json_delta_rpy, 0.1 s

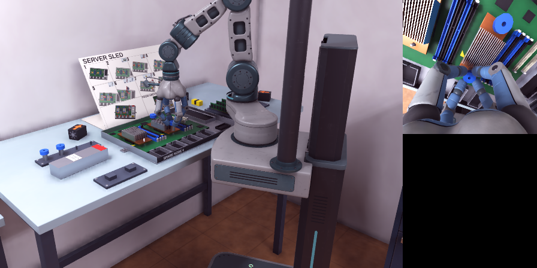R 388 -89 64, 0 0 -100, -67 -74 0, 21, tips 0 -20 157, 19 0 157, 0 20 157, -21 0 157. Base. Camera -149 1161 584, 30 -87 -39, -95 -32 0

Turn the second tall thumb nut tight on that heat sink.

{"arm": {"grip": 0.04, "thumb": {"thumb_x": 0.0, "thumb_y": -5.0, "thumb_z": 2.0}, "index": {"index_x": 7.0, "index_y": -1.0, "index_z": 3.0}, "middle": {"middle_x": 1.0, "middle_y": 6.9, "middle_z": 3.0}, "ring": {"ring_x": -8.0, "ring_y": -1.0, "ring_z": 3.0}}}
